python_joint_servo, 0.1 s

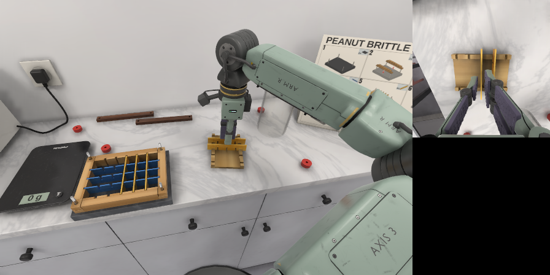R joints 56 104 -73 110 -70 101 -39, 662 11 64, 0 0 -100, 99 11 0, 13. Torso joints 614. Base. Head 9 43. Camera 238 12 449, 73 11 -68, 15 -99 0
arm.servo_j([0.980, 1.819, -1.268, 1.917, -1.228, 1.758, -0.673])
arm.gripper.move(0.013)
torso.move(0.614)
base.move(0.000, 0.000, 0.000)
head.move(0.149, 0.746)

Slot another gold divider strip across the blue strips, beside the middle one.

arm.servo_j([0.984, 1.801, -1.291, 1.938, -1.251, 1.738, -0.659])
